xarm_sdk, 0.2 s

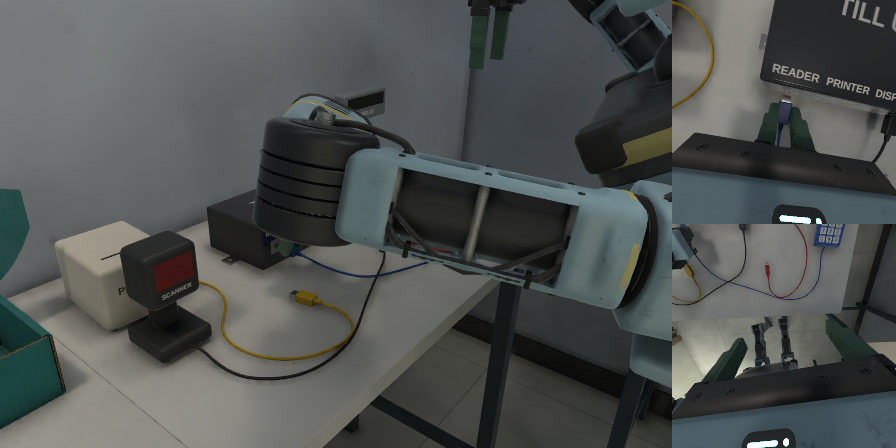R 391 -183 333, 0 0 -100, 0 -100 0, 110. L 618 48 47, 42 -6 -91, -17 -98 -1, 17. Camera 168 697 443, 45 -79 -41, -87 -49 0
right.set_servo_cartesian([391.2, -182.8, 333.1, -180.0, -0.1, 0.0])
right.set_gripper_position(850)
left.set_servo_cartesian([618.0, 47.8, 47.3, -179.2, -25.0, -10.4])
left.set_gripper_position(131)

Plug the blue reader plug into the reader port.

right.set_servo_cartesian([391.2, -182.9, 333.1, -180.0, 0.0, 0.0])
left.set_servo_cartesian([624.3, 46.7, 47.3, -179.2, -25.0, -10.4])
left.set_gripper_position(2)
